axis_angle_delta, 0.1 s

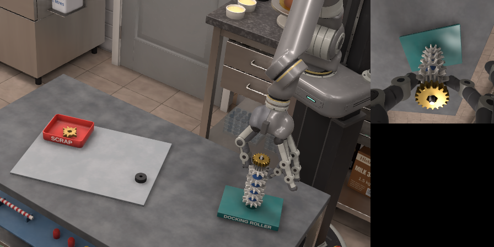R 518 225 161, 16 6 -98, -38 92 0, 46, tips 0 -36 176, 30 95 176, 0 34 178, -30 105 172. Camera 1533 1015 1154, -56 -60 -57, -78 62 10

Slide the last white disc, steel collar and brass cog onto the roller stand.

position: 0.0 0.0 -0.5; rotation: 0.17 -0.94 0.28 0.1; gripper: 3.1; thumb: 0.0 0.8 -0.1; index: 0.0 0.0 0.0; middle: 0.0 -1.2 -0.2; ring: 0.0 0.2 -0.2
